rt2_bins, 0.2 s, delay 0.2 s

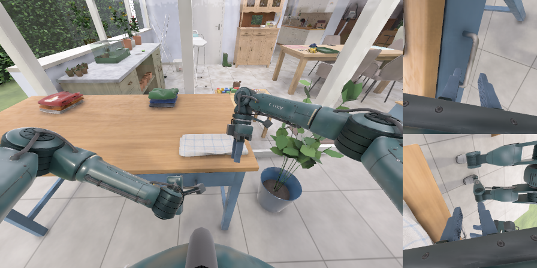R 473 -122 906, -49 12 -86, -87 -2 50, 28. L 422 85 778, 62 0 -79, -79 -3 -62, 31. Base. Head 0 39. Camera 115 0 1304, 78 0 -63, 0 -100 0

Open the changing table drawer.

0 128 128 128 128 128 128 189 128 128 127 128 126 128 183 128 128 128 128 128
